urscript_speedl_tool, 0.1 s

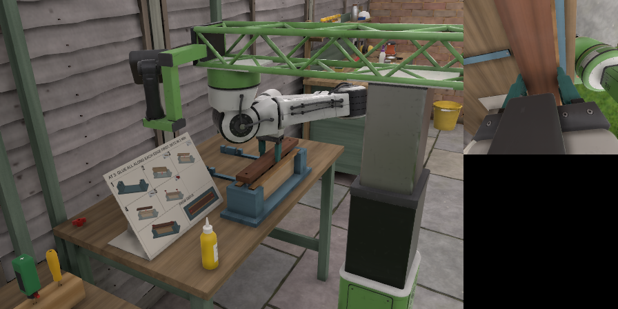R 121 644 1466, 0 100 0, 85 0 -53, 56. Base. Camera 800, -2 39 92, 100 4 0

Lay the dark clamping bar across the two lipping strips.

speedl(in_tool([0.001, 0.001, 0.048, 0.00, 0.00, 0.00]), a=5)
rq_move(130)
set_base([0.000, 0.000, 0.00])
